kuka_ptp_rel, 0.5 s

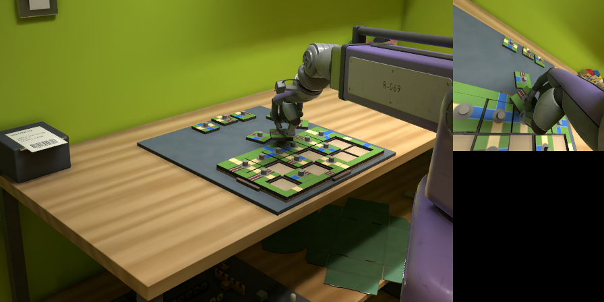R joints 52 82 32 5 -46 -8, 449 -473 46, 0 0 -100, 68 -73 0, 0, tips 17 36 104, 19 59 104, 7 34 79, -9 30 72, -17 31 64. Torso joints 664. Camera 172 699 517, 30 -87 -40, -94 -35 4

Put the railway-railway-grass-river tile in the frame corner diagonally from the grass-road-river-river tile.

PTP_REL {A1 19.05, A2 0.00, A3 22.5, A4 26.58, A5 -20.91, A6 -56.75}
